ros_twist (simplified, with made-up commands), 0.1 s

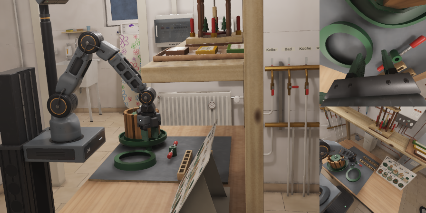R 452 24 106, -1 1 -100, 65 76 0, 44. Base. Camera 875 -1728 657, -20 95 -22, 98 19 -6

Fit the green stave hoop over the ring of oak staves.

twist: {linear: {x: 0.011, y: -0.059, z: -0.113}, angular: {x: 0.03, y: 0.05, z: -0.40}}
gripper: {position: 0.044}
cmd_vel: {linear: {x: 0.000, y: 0.000}, angular: {z: 0.00}}
